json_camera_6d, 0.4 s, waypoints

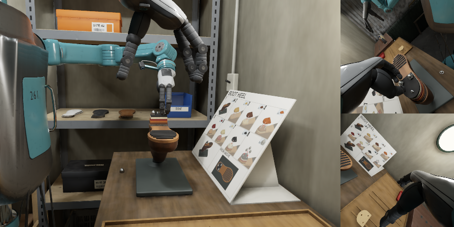R -16 -64 395, -2 99 15, 97 -1 24, 96, tips 15 -12 123, 21 106 124, 4 106 125. L -21 -14 828, -3 99 15, -17 -15 97, 19, tips 15 -30 124, 24 -64 125, 6 -64 126. Base. Camera 314, 2 -99 -15
{"right": {"position": [-0.016, -0.064, 0.395], "rotation": [-0.238, -0.150, 0.960, 0.971, -0.013, 0.239], "gripper": 0.096, "thumb": [0.015, -0.012, 0.123], "index": [0.021, 0.106, 0.124], "middle": [0.004, 0.106, 0.125]}, "left": {"position": [-0.021, -0.014, 0.828], "rotation": [-0.985, 0.000, -0.170, -0.168, -0.151, 0.974], "gripper": 0.019, "thumb": [0.015, -0.030, 0.124], "index": [0.024, -0.064, 0.125], "middle": [0.006, -0.064, 0.126]}, "base": [0.000, 0.000, 0.000]}

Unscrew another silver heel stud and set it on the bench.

{"right": {"position": [-0.016, -0.064, 0.395], "rotation": [-0.238, -0.151, 0.959, 0.971, -0.013, 0.239], "gripper": 0.096, "thumb": [0.015, -0.012, 0.123], "index": [0.021, 0.106, 0.124], "middle": [0.004, 0.106, 0.125]}, "left": {"position": [-0.022, -0.013, 0.827], "rotation": [-0.808, -0.109, 0.579, 0.589, -0.110, 0.801], "gripper": 0.015, "thumb": [0.015, -0.032, 0.124], "index": [0.024, -0.060, 0.125], "middle": [0.006, -0.060, 0.126]}, "base": [0.000, 0.000, 0.000]}
